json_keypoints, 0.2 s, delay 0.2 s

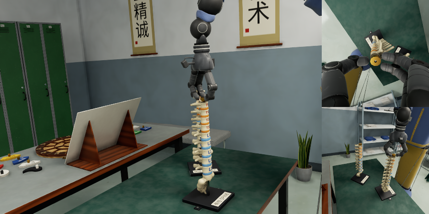R 592 156 411, 0 0 -100, 68 -73 0, 29, tips 0 -27 159, 15 25 160, -15 25 160. Base. Camera 304 1236 596, 39 -90 -18, -92 -38 -7
{"arm": {"points": [592.0, 155.8, 531.2, 575.8, 174.1, 411.2, 609.0, 138.2, 411.3], "thumb": [0.0, -26.6, 158.9], "index": [15.2, 24.8, 160.4], "middle": [-15.2, 25.0, 160.3]}, "base": [0.0, 0.0, 0.000]}

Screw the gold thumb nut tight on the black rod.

{"arm": {"points": [591.7, 156.5, 531.1, 567.4, 158.9, 411.1, 616.4, 154.7, 411.2], "thumb": [0.0, -26.5, 159.0], "index": [15.2, 24.9, 160.3], "middle": [-15.2, 25.2, 159.9]}}
